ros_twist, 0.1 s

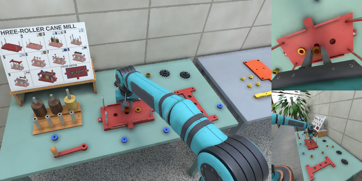R 638 -119 62, 0 -1 -100, 50 87 -1, 28. Camera 127 289 869, 51 -47 -72, -64 -76 4

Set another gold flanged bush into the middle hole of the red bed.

twist: {linear: {x: 0.000, y: 0.000, z: 0.000}, angular: {x: 0.00, y: 0.00, z: 0.00}}
gripper: {position: 0.018}
